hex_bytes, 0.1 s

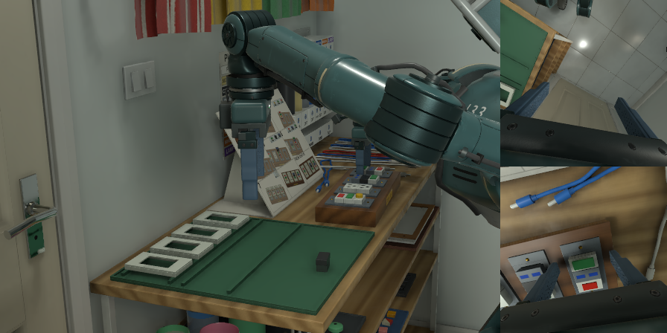R 310 513 1909, 0 100 1, 36 -1 93, 84. L -2 274 963, 0 100 0, -9 0 -100, 110. Base. Camera 1396, -1 26 97, 100 3 0

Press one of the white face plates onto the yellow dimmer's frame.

82A7A677E8008008003C7800800800800800800000800800800
